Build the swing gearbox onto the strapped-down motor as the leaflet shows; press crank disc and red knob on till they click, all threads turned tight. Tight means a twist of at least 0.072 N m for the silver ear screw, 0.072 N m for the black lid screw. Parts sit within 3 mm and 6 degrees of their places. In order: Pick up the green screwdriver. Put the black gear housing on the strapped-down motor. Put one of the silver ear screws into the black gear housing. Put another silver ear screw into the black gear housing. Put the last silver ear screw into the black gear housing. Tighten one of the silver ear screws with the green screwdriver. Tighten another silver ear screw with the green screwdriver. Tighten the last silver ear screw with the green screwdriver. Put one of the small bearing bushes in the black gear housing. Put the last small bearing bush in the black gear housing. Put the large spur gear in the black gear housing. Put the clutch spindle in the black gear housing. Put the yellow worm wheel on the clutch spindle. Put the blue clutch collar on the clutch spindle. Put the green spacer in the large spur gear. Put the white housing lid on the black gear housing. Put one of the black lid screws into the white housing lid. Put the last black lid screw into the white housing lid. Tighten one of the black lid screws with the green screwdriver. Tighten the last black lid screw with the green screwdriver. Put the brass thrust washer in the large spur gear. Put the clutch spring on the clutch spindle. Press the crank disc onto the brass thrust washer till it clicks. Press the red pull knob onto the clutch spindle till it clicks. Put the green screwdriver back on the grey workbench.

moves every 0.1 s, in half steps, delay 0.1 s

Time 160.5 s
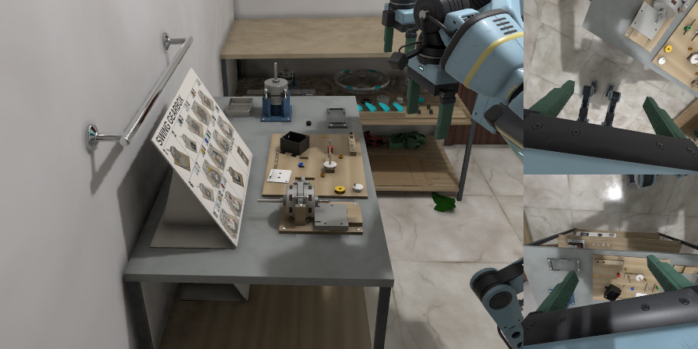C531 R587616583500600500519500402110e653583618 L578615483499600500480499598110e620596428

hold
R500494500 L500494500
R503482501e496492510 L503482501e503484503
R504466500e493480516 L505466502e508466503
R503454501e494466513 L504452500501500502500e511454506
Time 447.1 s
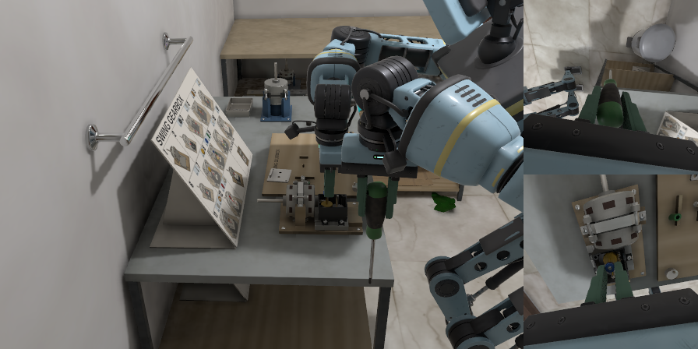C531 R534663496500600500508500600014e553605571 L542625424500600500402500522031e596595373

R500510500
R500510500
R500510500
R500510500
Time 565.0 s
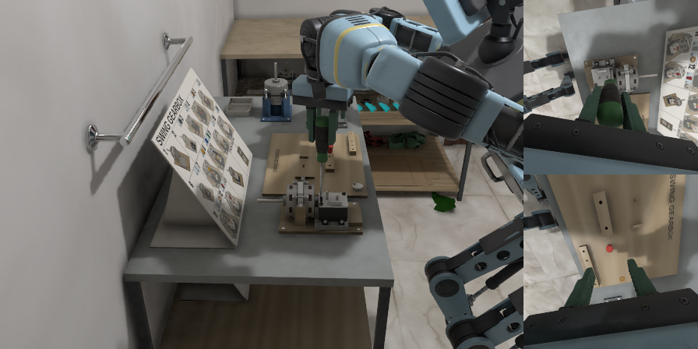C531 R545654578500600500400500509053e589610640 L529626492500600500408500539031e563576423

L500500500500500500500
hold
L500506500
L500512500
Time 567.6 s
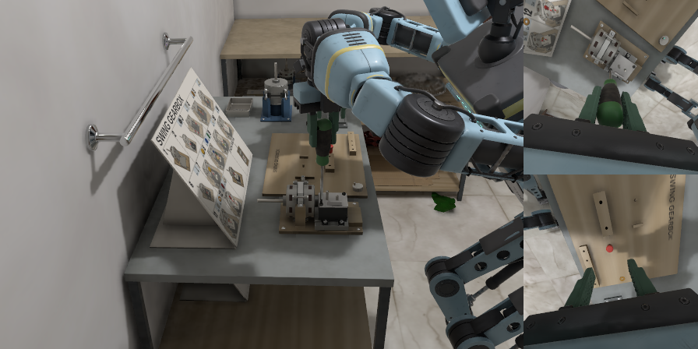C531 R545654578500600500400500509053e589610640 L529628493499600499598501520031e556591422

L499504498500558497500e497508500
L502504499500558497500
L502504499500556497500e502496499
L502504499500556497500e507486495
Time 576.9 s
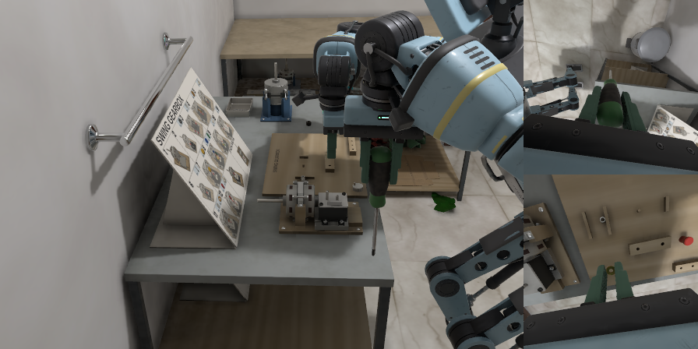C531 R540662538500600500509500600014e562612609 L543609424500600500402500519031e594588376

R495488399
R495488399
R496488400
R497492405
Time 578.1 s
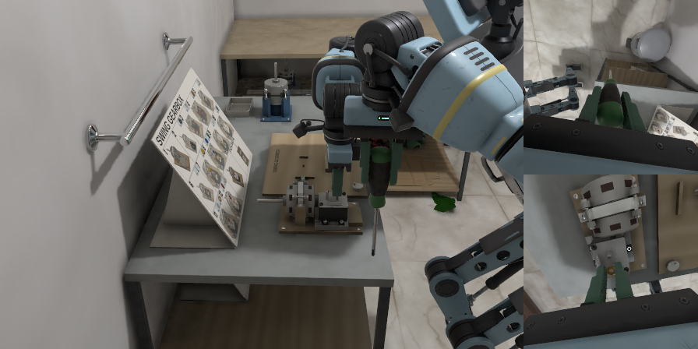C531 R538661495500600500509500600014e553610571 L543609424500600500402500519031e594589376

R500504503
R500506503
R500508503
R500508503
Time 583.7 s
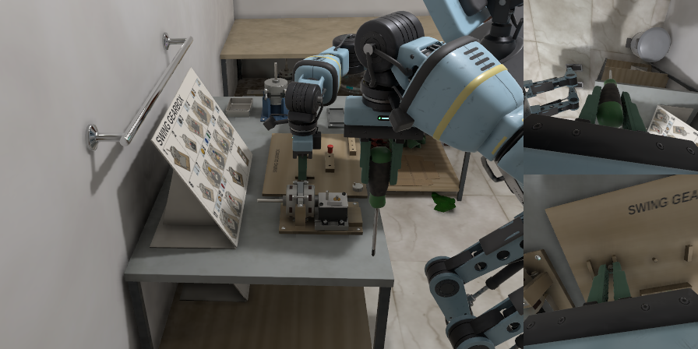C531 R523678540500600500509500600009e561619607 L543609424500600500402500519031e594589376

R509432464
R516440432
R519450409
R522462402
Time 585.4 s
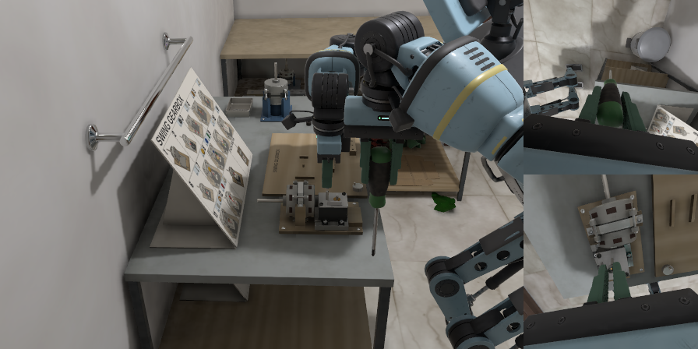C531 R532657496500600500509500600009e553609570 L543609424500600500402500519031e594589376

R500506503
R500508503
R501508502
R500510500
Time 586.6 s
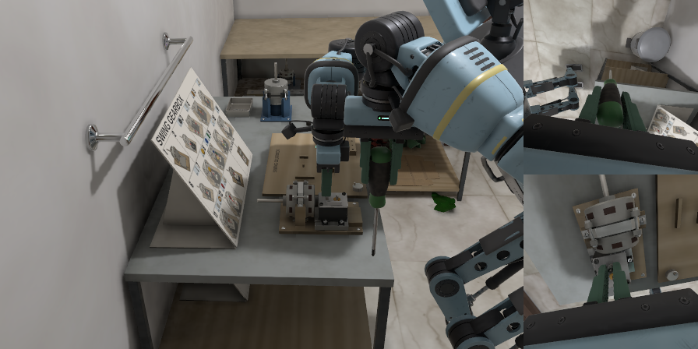C531 R532663496500600500509500600009e553612571 L543609424500600500402500519031e594589376

R500510500
R500508500
hold
hold
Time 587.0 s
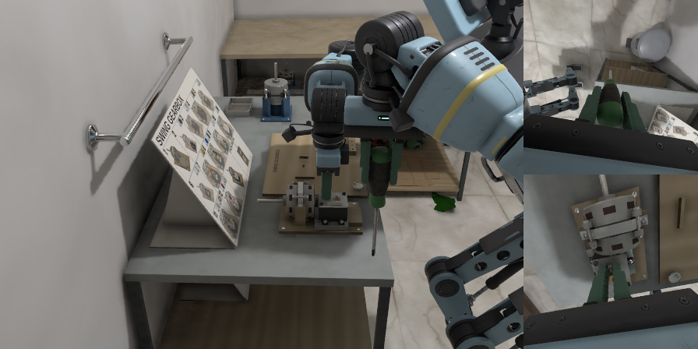C531 R532664496500600500509500600009e553613571 L543609424500600500402500519031e594589376

R498502501500500500505
hold
hold
hold
R502488499
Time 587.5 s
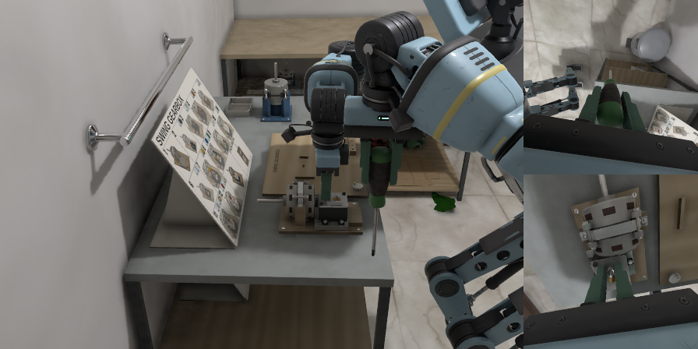C531 R532665496500600500509500600014e553613571 L543609424500600500402500519031e594589376

R503466500e502474503
R514464517500488500520
R533482543501470502500
R546504563500456500500
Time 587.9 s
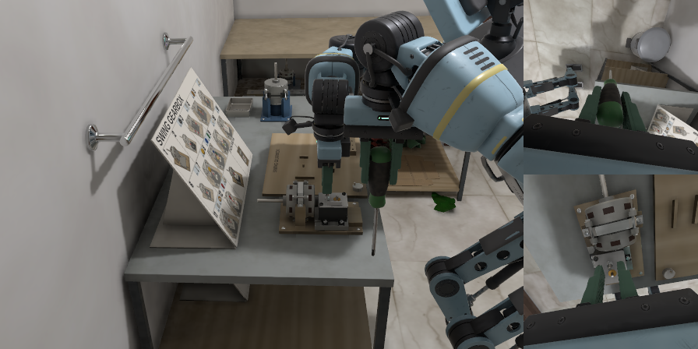C531 R533660497500600500506500600029e553609573 L543609424500600500402500519031e594588376

R550516572500452500500
R553524573502450499500
R556526573502448499500
R553524568502450499500
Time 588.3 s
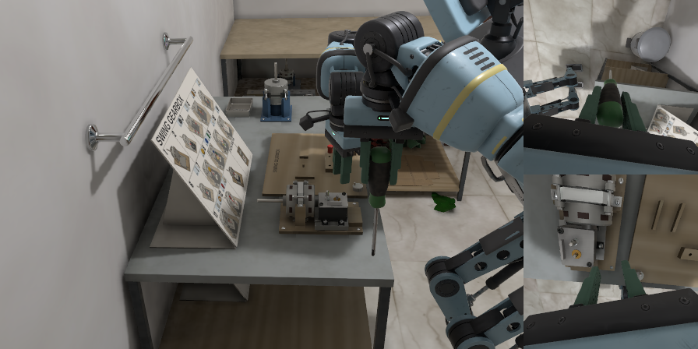C531 R544662512499600500472500596034e555611588 L543609424500600500402500519031e594588376

R545524561502454499500
R534528545500468497500
R518532526500484497500
R507526510
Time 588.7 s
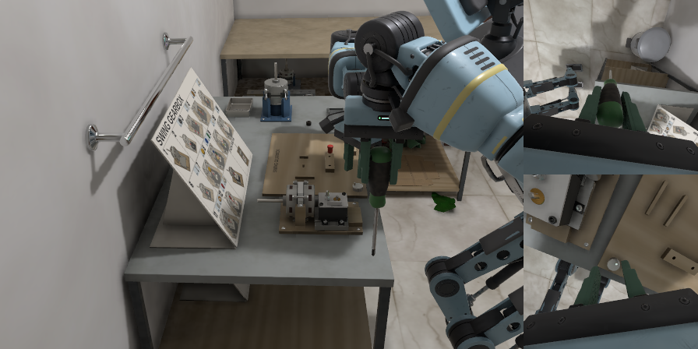C531 R554668524499600500443500582034e559615602 L543609424500600500402500519031e594588376

hold
hold
hold
R500518500500494500500
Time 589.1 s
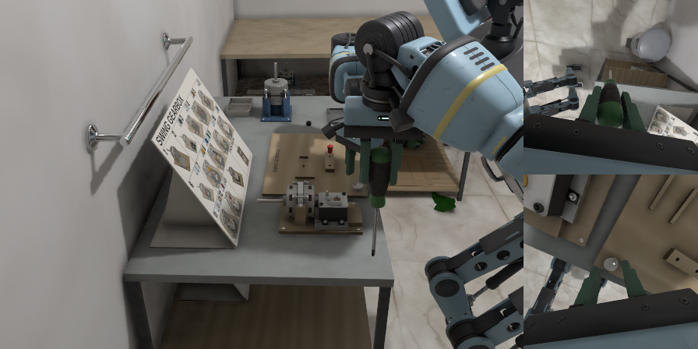C531 R555671526500600500441500581034e559617603 L543609424500600500402500519031e594588376

R502536499500488500500
R502540499500490500500
R500532500
R500520500
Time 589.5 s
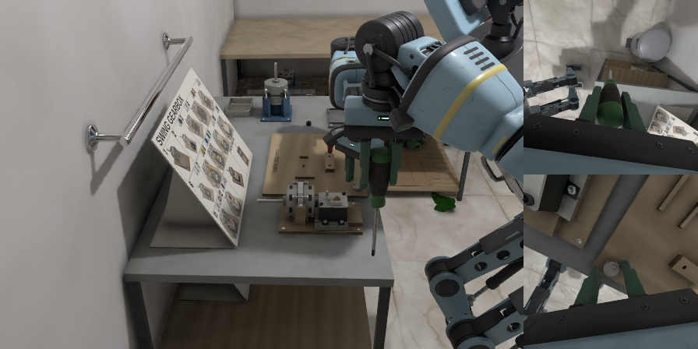C531 R555677525500600500436500577034e559620603 L543609424500600500402500519031e594588376

hold
R500500500
R500500500500500500466
hold
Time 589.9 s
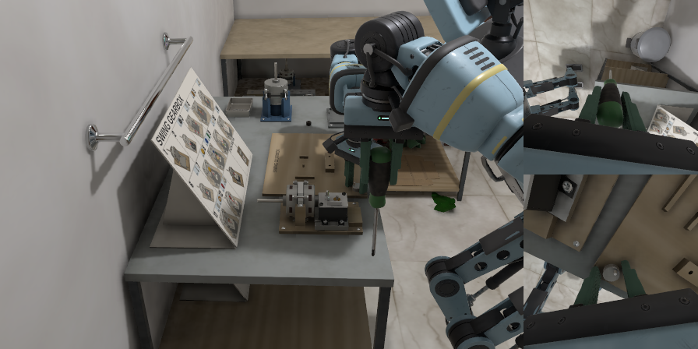C531 R555679525500600500436500577034e559622603 L543609424500600500402500519031e594588376

hold
hold
hold
hold
R500472500e498474501
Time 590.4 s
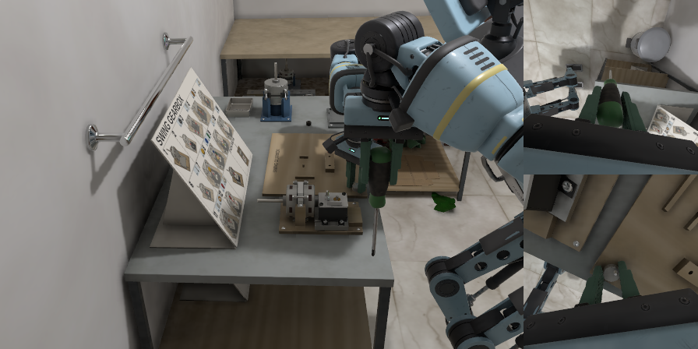C531 R555679525500600500436500577025e559622603 L543609424500600500402500519031e594588376

R499446498500498500500e498462497
R496444491500482500500
R494458485500462500500
R493472483500446500500
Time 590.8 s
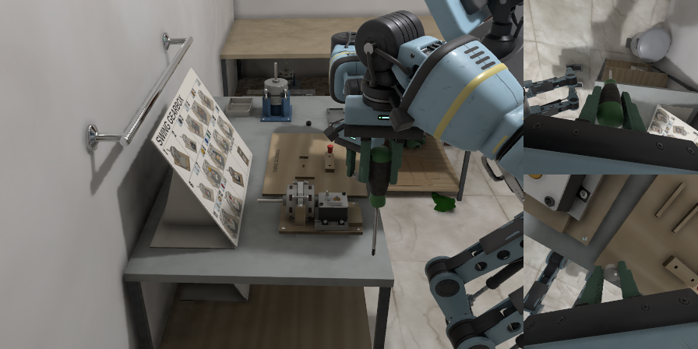C531 R554671525500600500432500573025e559616602 L543609424500600500402500519031e594588376

R493482483500436500500
R490488482500434500500
R491490480500434500500
R491490480500434500500
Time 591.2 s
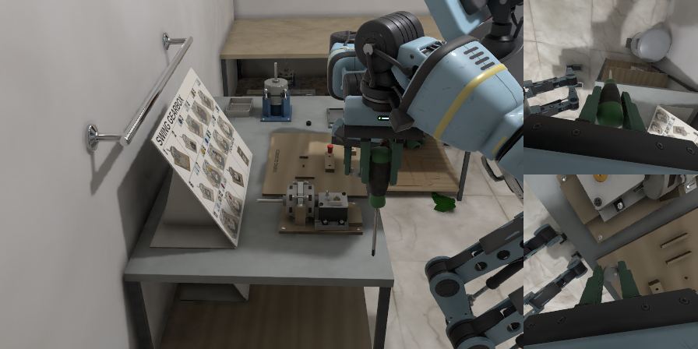C531 R552666520500600500405500531025e557614598 L543609424500600500402500519031e594588376

R491488480500432500500
R491488480500432500500e494488477
R491490480500434500500
R491490480501434502500
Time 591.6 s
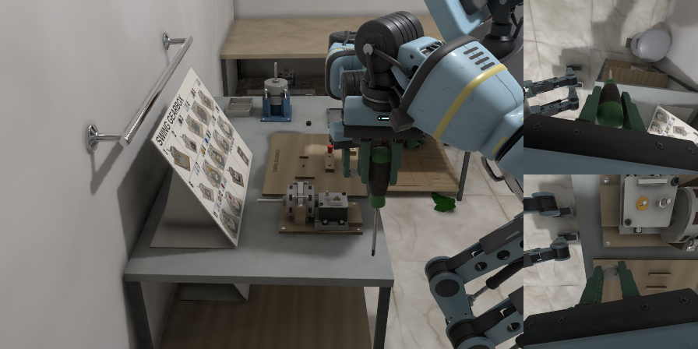C531 R550663516500600500402500481025e556613594 L543609424500600500402500519031e594588376

R491490480500434500500
R490490478500432500500
R491490480500432500500
R491490480500432500500
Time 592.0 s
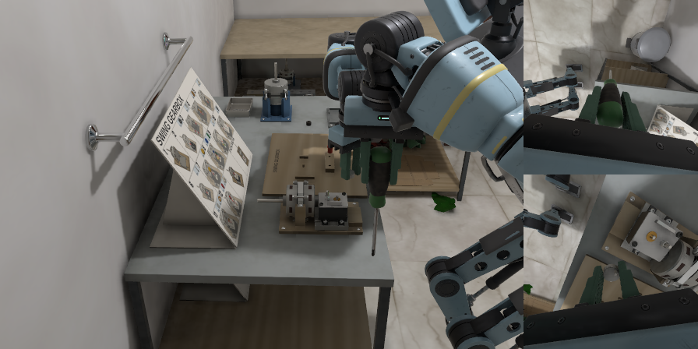C531 R548661511500600500423500436025e555612589 L543609424500600500402500519031e594588376

R491488480500434500500
R491488480500434500500
R491490480500434500500
R490490478500434500500
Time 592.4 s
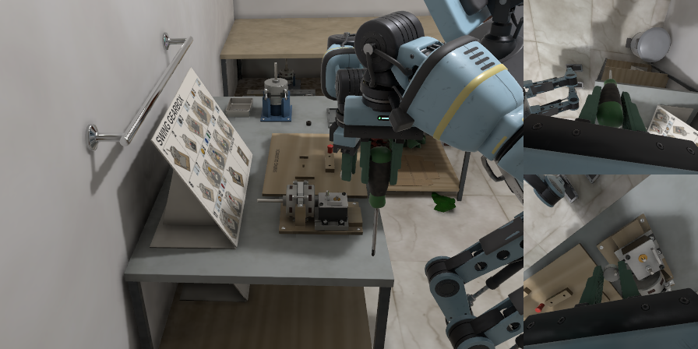C531 R546659507500600500463500407025e554612584 L543609424500600500402500519031e594588376

R490490478501434502500e498490480
R491490480501434502500e498488477
R491490480500432500500
R491488480500434500500
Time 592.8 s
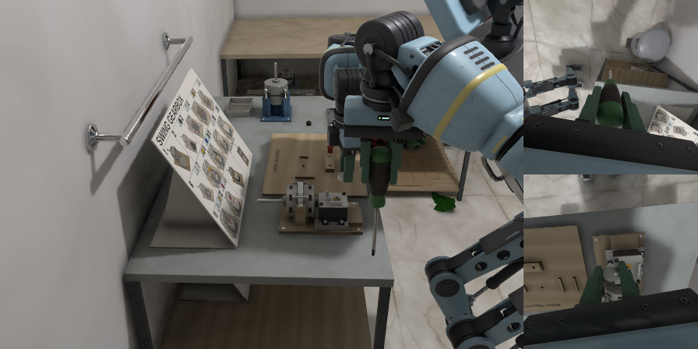C531 R544657502499600500512500401025e553610579 L543609424500600500402500519031e594588376

R492490481500434500500
R491492484500434500500
R491496484500434500500
R491506484500444500500
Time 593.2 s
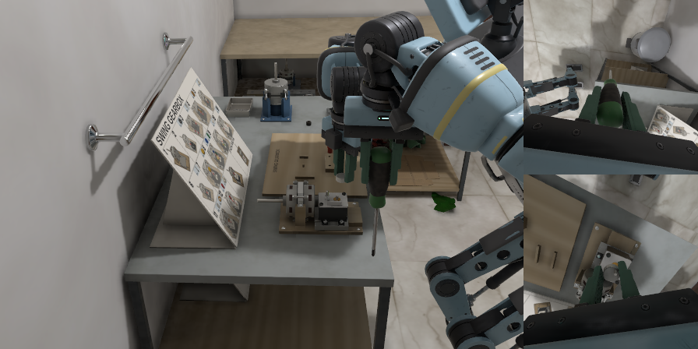C531 R542655499500600500558500419025e553610575 L543609424500600500402500519031e594588376

R491516484500460500500
R488526489501478502500
R485530496
R491522501500500500500
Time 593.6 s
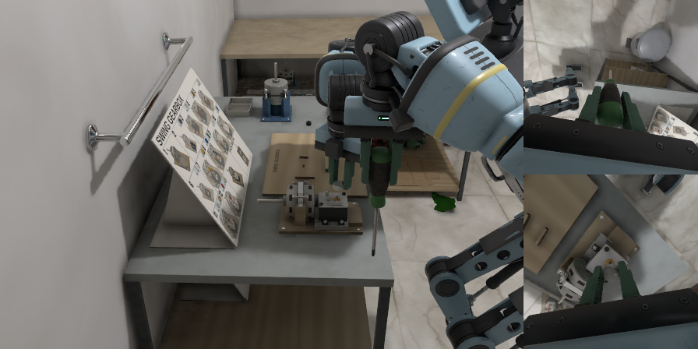C531 R540658496499600500576501435025e553612572 L543609424500600500402500519031e594588376

hold
hold
hold
R500502500
R501504502
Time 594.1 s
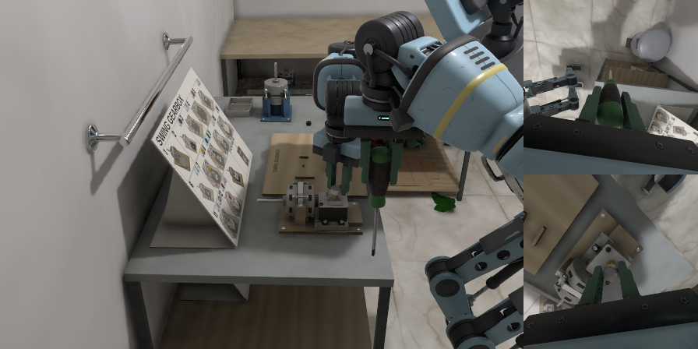C531 R539661496499600500576501435025e553613572 L543609424500600500402500519031e594588376

R502506503
R505506504
R504508502
R501510502
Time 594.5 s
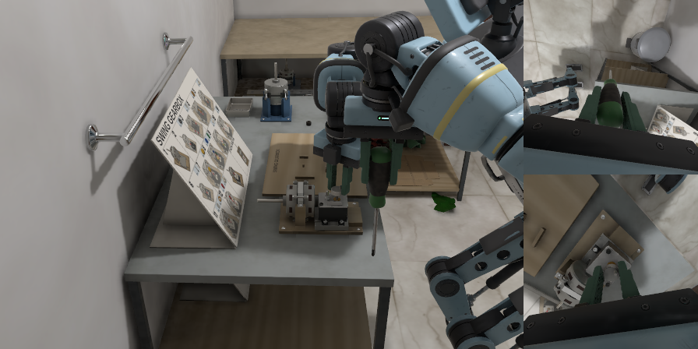C531 R539662497499600500576501435025e553614572 L543609424500600500402500519031e594588376

R500510500
R500510500
R500510500
R501510502
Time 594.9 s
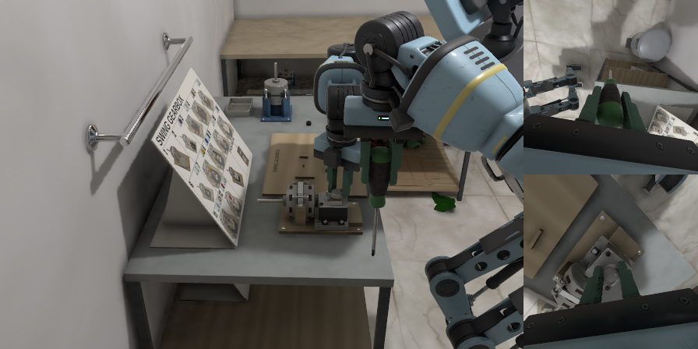C531 R540663497499600500576501435025e553615573 L543609424500600500402500519031e594588376

R501506502
R500502500
hold
hold
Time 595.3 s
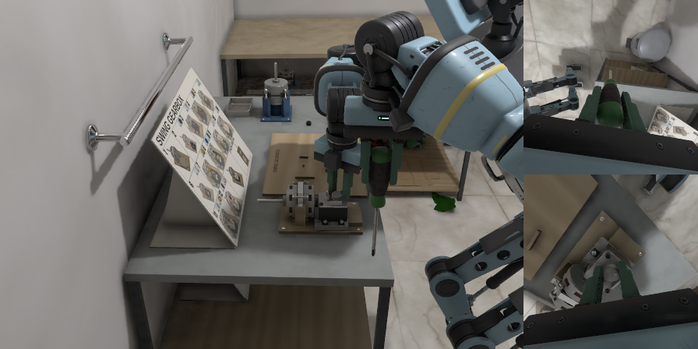C531 R540665497499600500576501435025e553616573 L543609424500600500402500519031e594588376

hold
R500504500
hold
R500506500
R500510500
R500512500
R500514500
R498516501
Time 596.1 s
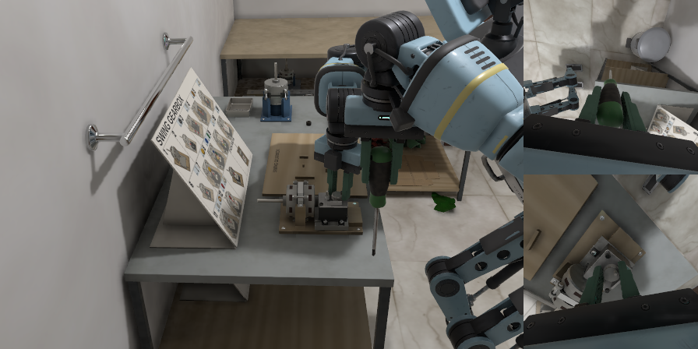C531 R540665497499600500576501435025e553616573 L543609424500600500402500519031e594588376

R498518501
hold
hold
R501512502
R501508502
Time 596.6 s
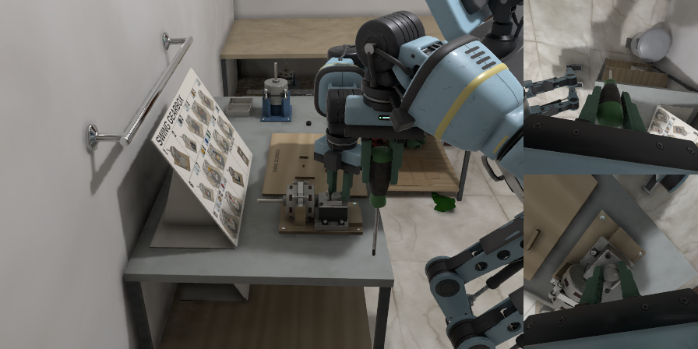C531 R540665497499600500576501435025e553616573 L543609424500600500402500519031e594588376

R500504500
R500500500
R500496500
R500494500
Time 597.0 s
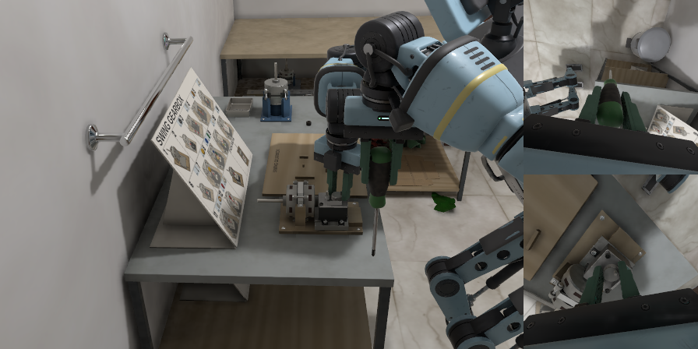C531 R540665497499600500576501435025e553616573 L543609424500600500402500519031e594588376

R500494500
hold
hold
R500500500
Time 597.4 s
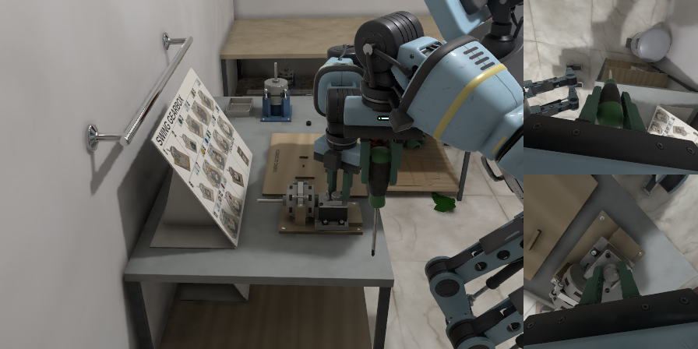C531 R540665497500600500576501435025e553616573 L543609424500600500402500519031e594588376

hold
hold
hold
R500500500500500500510
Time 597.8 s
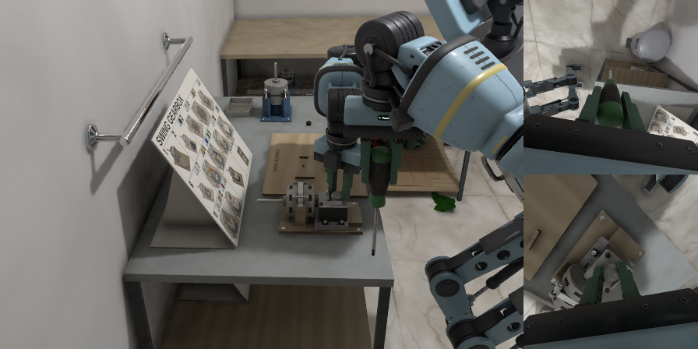C531 R540665497499600500576501435025e553616573 L543609424500600500402500519031e594588376

R500500500500500500507
hold
hold
R501490502500500500494
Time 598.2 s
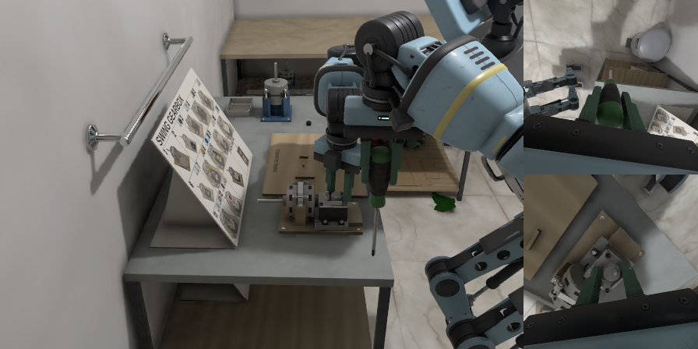C531 R540665497499600500576501435032e553616573 L543609424500600500402500519031e594588376

R501464509
R500452517500510500500
R503468525499536498500
R503488532500560500500
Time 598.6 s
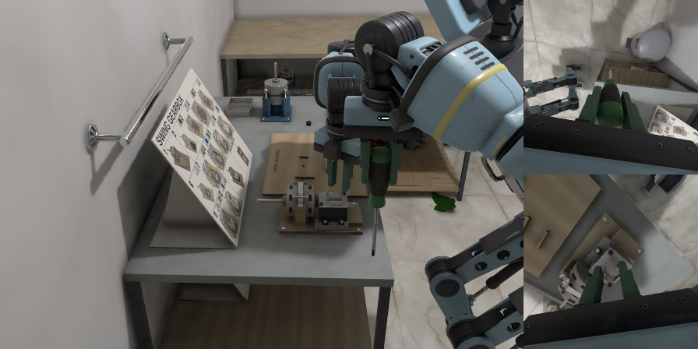C531 R540659498499600500574501433026e553613574 L543609424500600500402500519031e594588376

R503500539500568500500
R504504544500568500500
R503506547499568498500
R503504547500568500500
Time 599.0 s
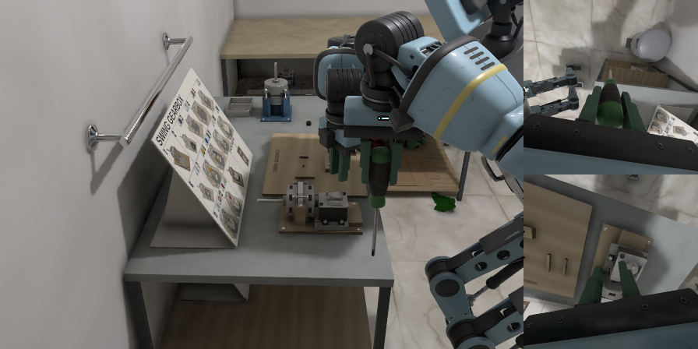C531 R540658506499600500536500407026e554613582 L543609424500600500402500519031e594588376

R502504545500570500500
R502506545500568500500
R503506547500568500500
R503504547500568500500
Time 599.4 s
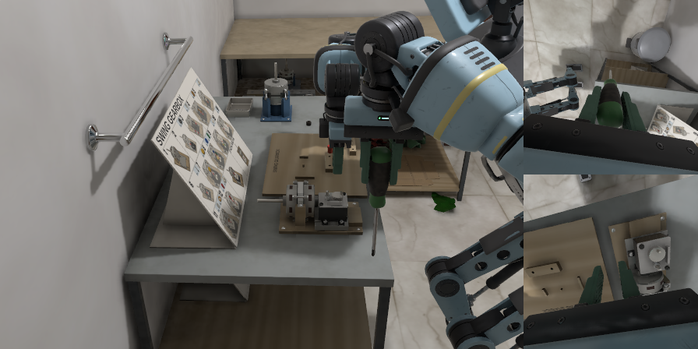C531 R541659515499600500491500400026e555614592 L543609424500600500402500519031e594588376

R504504544499568498500e515494546
R504506544499568498500e515496543
R503504547500568500500
R502504545500568500500
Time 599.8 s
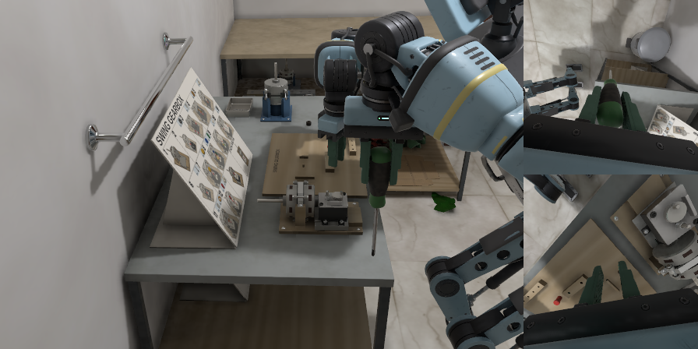C531 R542660526500600500438500421026e559613602 L543609424500600500402500519031e594588376

R502504545500568500500
R502506545500568500500
R502506545500568500500
R503506547500566500500
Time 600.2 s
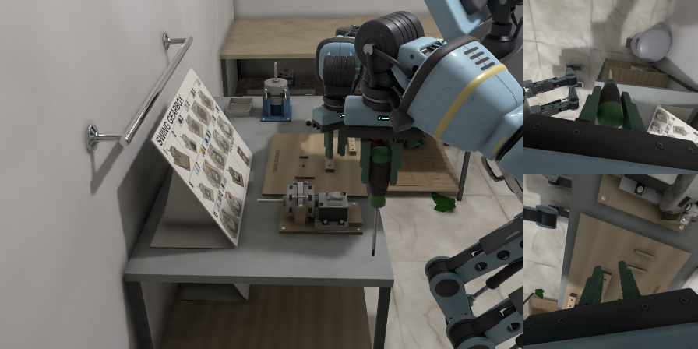C531 R542661536500600500407499462026e563614611 L543609424500600500402500519031e594588376

R503504547500568500500
R502504545500568500500e524494534
R502504545500568500500
R503504547500568500500
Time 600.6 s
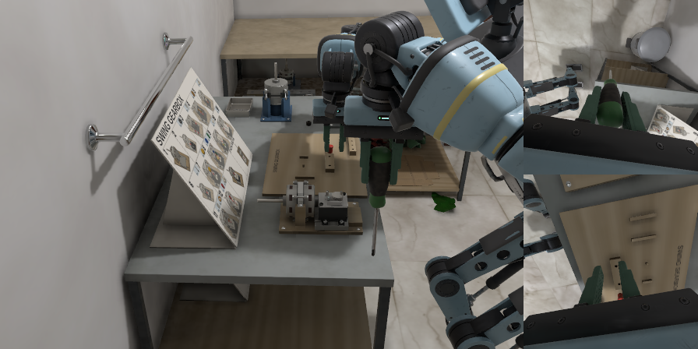C531 R543662545499600500400499505026e568615619 L543609424500600500402500519031e594588376

R505506545500568500500
R502506545500570500500
R502504545500568500500
R502504545500566500500
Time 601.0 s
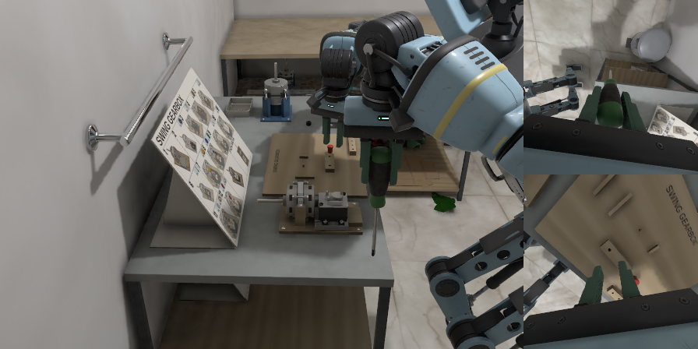C531 R544663556499600500420499560026e574615627 L543609424500600500402500519031e594588376

R505504545500568500500e532496531
R504506544499568498500e532496529
R502504545500568500500e532500529
R503506542500566500500e530502525
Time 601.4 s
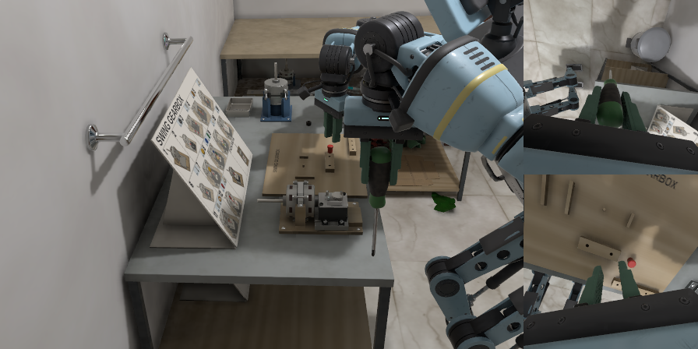C531 R544664566500600500459500591026e581615634 L543609424500600500402500519031e594588376

R504508537500564500500e528502522
R501508529500552500500
R500522522500530500500
R500526514500510500500
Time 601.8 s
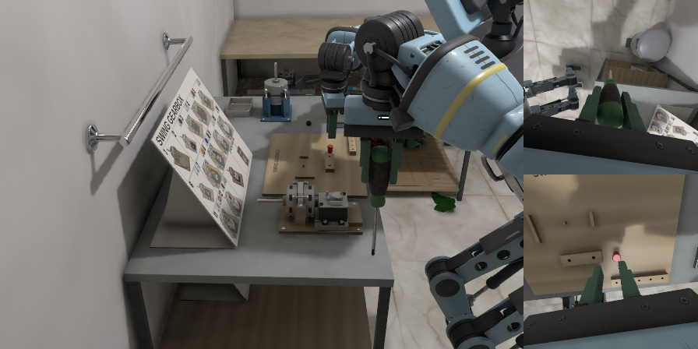C531 R545666574500600500504500600026e587616639 L543609424500600500402500519031e594588376

R500516507500502500500
hold
hold
R498518501
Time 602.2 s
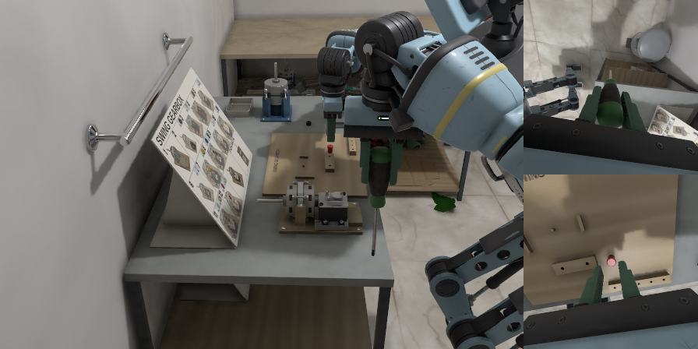C531 R545669576500600500509500600026e589617640 L543609424500600500402500519031e594588376

R497534502
R500538503
R500530500
R500518500
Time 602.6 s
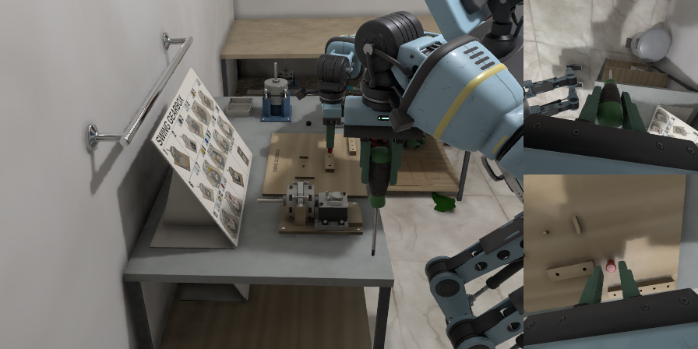C531 R544674576500600500509500600026e589620640 L543609424500600500402500519031e594588376

hold
hold
R500500500500500500475
hold
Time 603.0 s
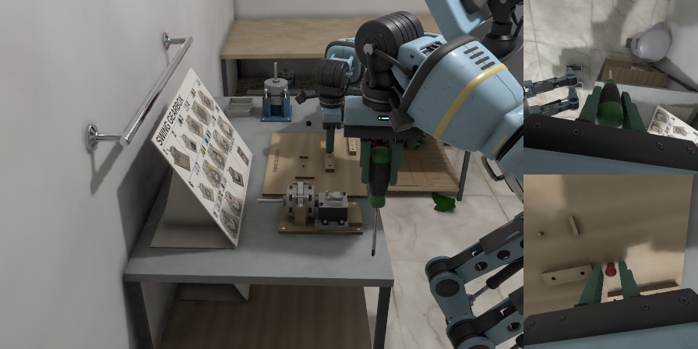C531 R544677576500600500509500600025e589621640 L543609424500600500402500519031e594588376

hold
hold
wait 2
R500472500
R500444493
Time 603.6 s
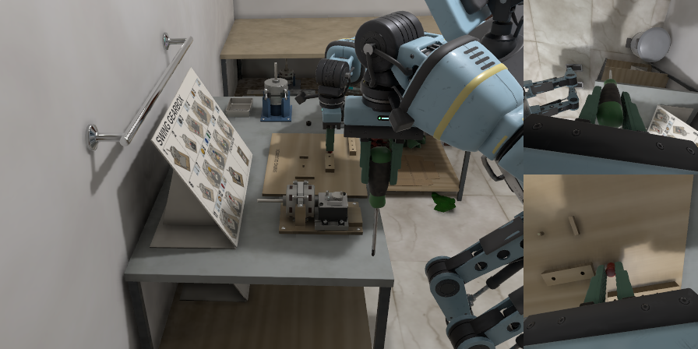C531 R544677576500600500509500600015e589621640 L543609424500600500402500519031e594588376

R496440459
R489452425e438478453
R485466405e426480437
R484474397e426484425
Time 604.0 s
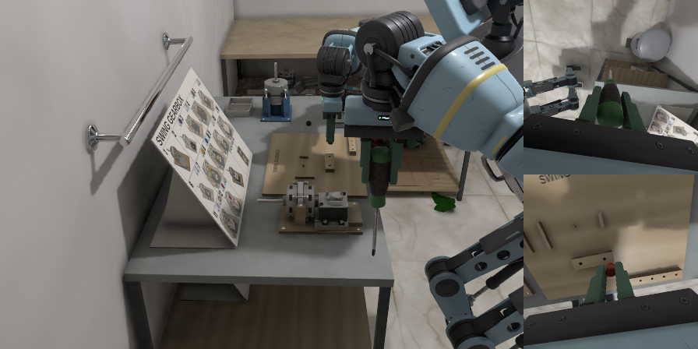C531 R543665565500600500509500600015e582616635 L543609424500600500402500519031e594588376

R484478394e429484416
R486482393
R484482394
R484480394
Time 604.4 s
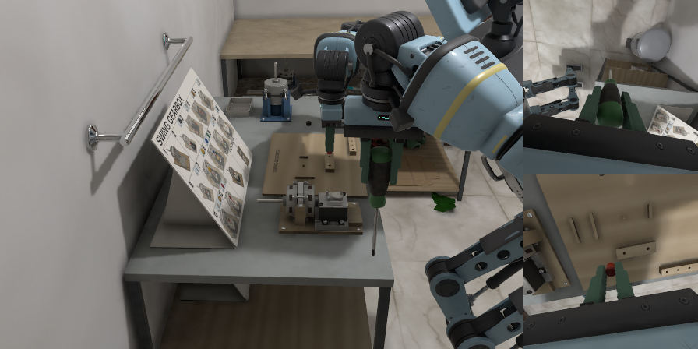C531 R540660542500600500509500600015e567613617 L543609424500600500402500519031e594588376

R484478394
R485480395
R485482395
R484482394
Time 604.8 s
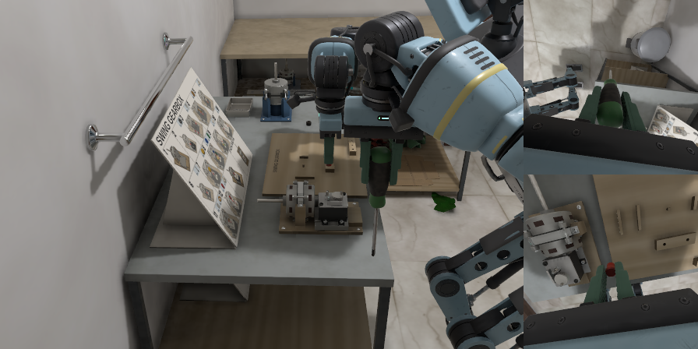C531 R536656522500600500509500600015e557611596 L543609424500600500402500519031e594588376

R485482398
R485486405
R489504435
R494518463
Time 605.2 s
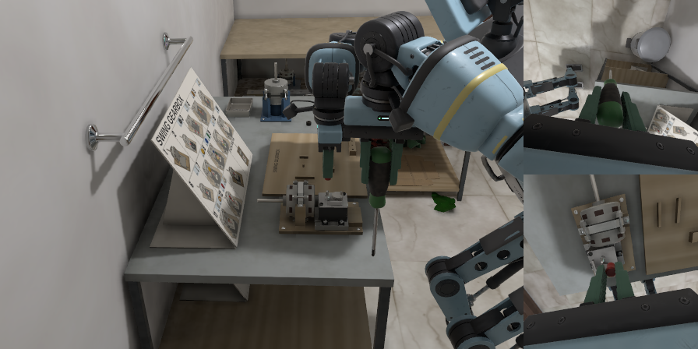C531 R533653500500600500509500600015e553608574 L543609424500600500402500519031e594588376

R496518488
hold
hold
hold
